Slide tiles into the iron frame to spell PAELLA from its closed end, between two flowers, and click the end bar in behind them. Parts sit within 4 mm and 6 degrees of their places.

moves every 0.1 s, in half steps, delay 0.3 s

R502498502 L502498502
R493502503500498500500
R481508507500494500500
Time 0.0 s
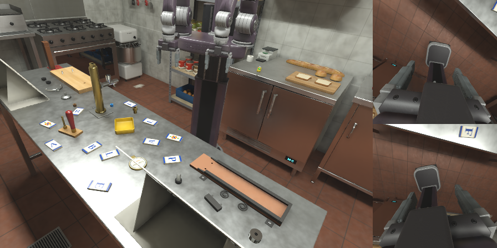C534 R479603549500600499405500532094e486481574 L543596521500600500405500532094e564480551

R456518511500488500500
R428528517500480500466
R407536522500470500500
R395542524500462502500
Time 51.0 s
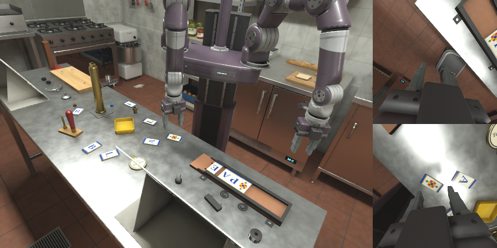C534 R491641456501600500413501452060e490514459 L613626404500600500401500512043e600507433

R424512583500456502500
R438508571502466502500
R458506550502478502500
R475504532502488502500
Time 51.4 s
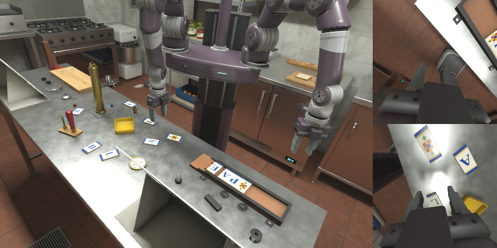C534 R472643475502600499442500419060e467518466 L613627404500600500401500512043e601507433

R487502516
R495500505500498502500
hold
hold
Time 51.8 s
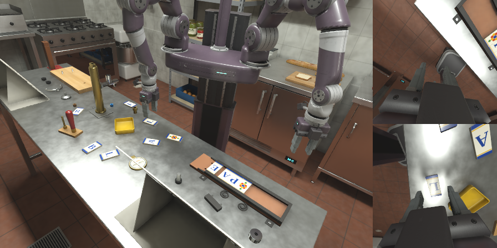C534 R462645486501600500457500410060e452520475 L613626405500600500401500512043e601507433

R499510504500500500494
R499522506
R499538506
R499550506500498502500
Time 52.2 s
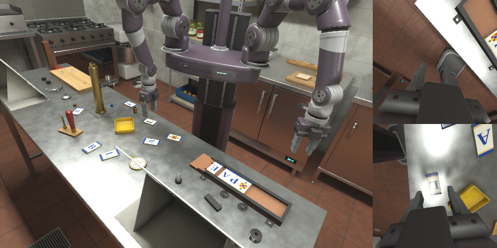C534 R462645486500600500458500409060e452520476 L613627404500600500401500512043e600507433

R499550506
R499540504
R500526502500500500500
R500514502
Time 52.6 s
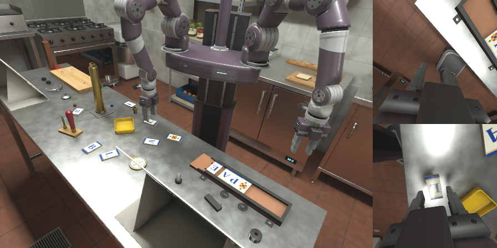C534 R462653487500600500458500409054e450529475 L613627404500600500401500512043e600507433

R500506502
hold
hold
hold
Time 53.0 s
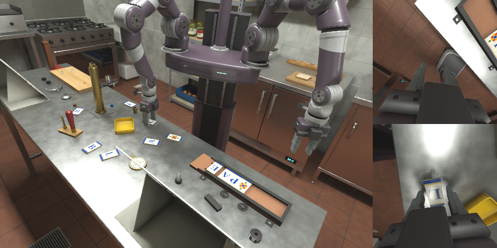C534 R461659487500600500459500409054e449535474 L613627404500600500401500512043e600507433

R500498502500500500475
hold
hold
hold
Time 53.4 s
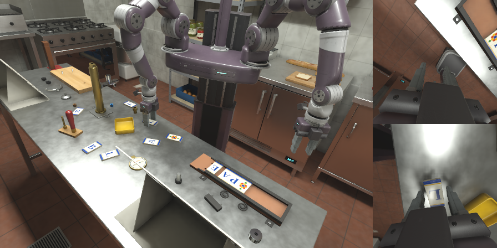C534 R461660487500600500459500409052e449536474 L613627404500600500401500512043e600507433

R500494502
R500486502500500500504
R504468499500498500500
R509442491500492500500
R526432474500482500500
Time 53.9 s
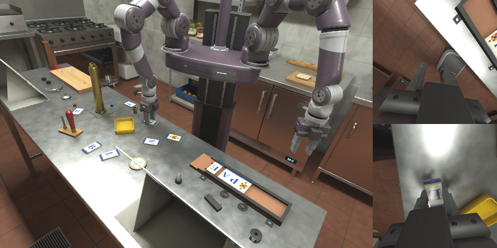C534 R461659487500600500459500409036e449535474 L613627404500600500401500512043e600507433

R549442445500470500500
R569458424500460498500
R579470413500454498500
R581480412498448498500
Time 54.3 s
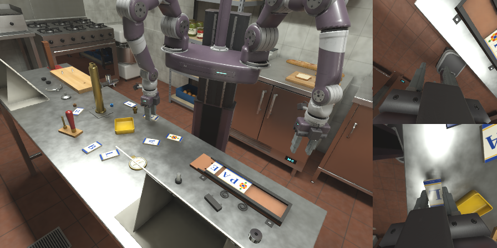C534 R464649485499600500464500407036e455525472 L613626405500600500401500512043e600507433

R581486412498444498500
R581492412499444496500
R581496410499442496500e576500466 Le500500502
R579502409498442498500e571508461 Le499502504
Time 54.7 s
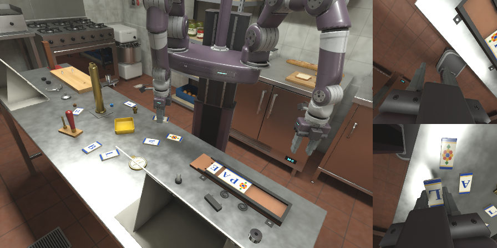C534 R480642467499600501496501400036e480516462 L613627404500600500401500512043e600507433

R579510411500442500500e566518470
R581516412498446500500e559530483 Le501500496
R583516414498450498500
R578514419498458498500
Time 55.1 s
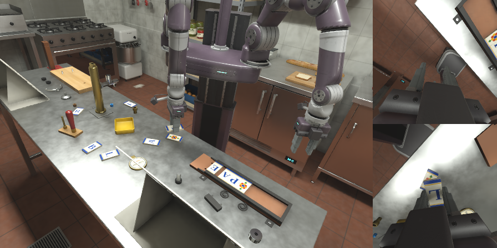C534 R497641448500600501536501407036e497515456 L613626404500600500401500512043e600507433

R566514430498468498500
R549510445498476498500
R532506465498486498500
R517502482498494500500
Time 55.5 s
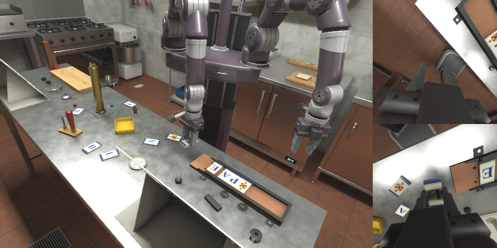C534 R514645430499600501566501425036e508522452 L613627404500600500401500512043e600507433

R507500495498498500500
hold
R500498502
hold
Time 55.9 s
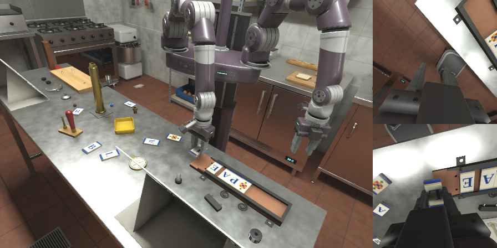C534 R522646421500600500574500433036e512527451 L613627404500600500401500512043e600507433

R500500498
R505506493
R510514487500498500500
R515524480
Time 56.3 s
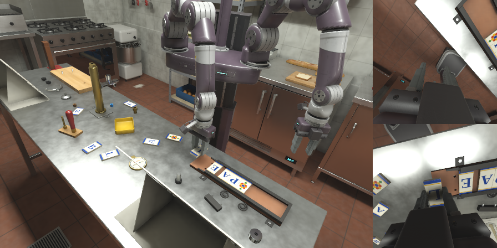C534 R522646421500600500575500433036e512527451 L613627404500600500401500512043e600507433

R515530482
R508530489
R503524496498500498500
R500516500
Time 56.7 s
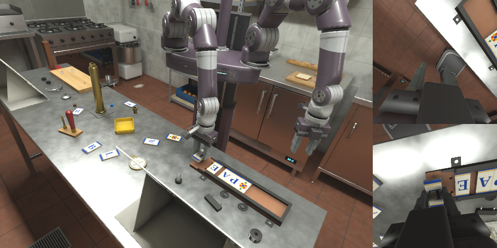C534 R525651417499600501575501434036e514534449 L613627404500600500401500512043e600507433

R499508504500500500510
R499500504500500500507
R500498502
hold
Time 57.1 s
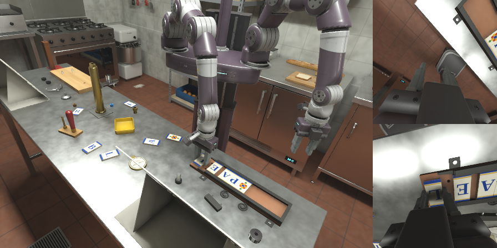C534 R526656416500600500575500434046e514538448 L613627404500600500401500512043e600507433

R502498500
R507498495
R518498487
R530496474
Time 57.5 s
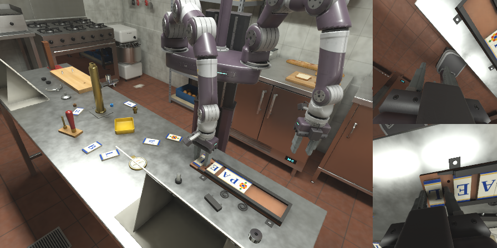C534 R526656416500600500575500434043e514538448 L613627404500600500401500512043e600507433

R540496466
R544498463
R540498468
R528498478
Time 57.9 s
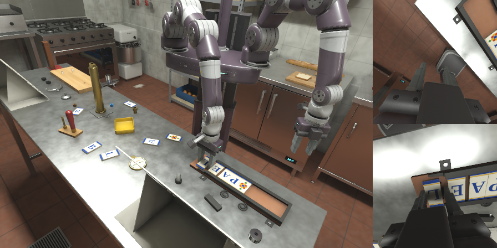C534 R532655411500600501575500434043e517541448 L613627404500600500401500512043e600507433

R514498488
R507498497
hold
hold
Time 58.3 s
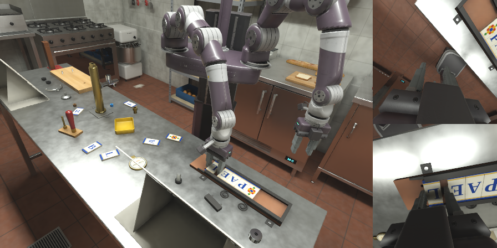C534 R538655406500600501575500434043e520546447 L613627404500600500401500512043e600507433

hold
R498490502
R495478503
R481458505
R461442506500502500517
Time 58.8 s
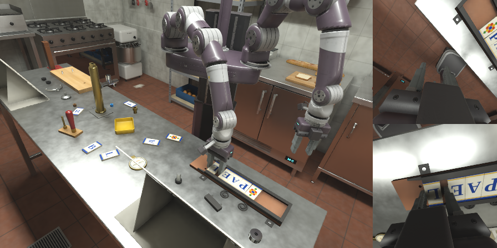C534 R538655405500600500575500434043e520545447 L613627404500600500401500512043e600507433

R425446512500506500500
R394462517500508500500
R376476519500510500500
R372482518502510500500
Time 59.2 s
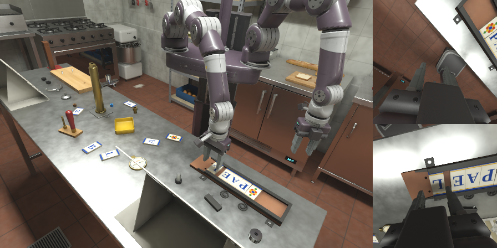C534 R533646406501600500574499433060e518537448 L613627404500600500401500512043e600507433

R374484518502510502500
R375486521500510502500
R373490520500512502500
R371494520502512502500
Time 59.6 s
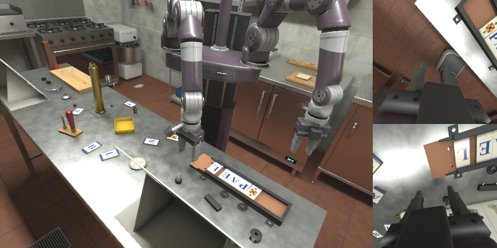C534 R507641409501600500570499428060e503527447 L613627404500600500401500512043e600507433

R371500520502512500500
R373506520500512500500
R373510520500510502500
R373514520500510502500
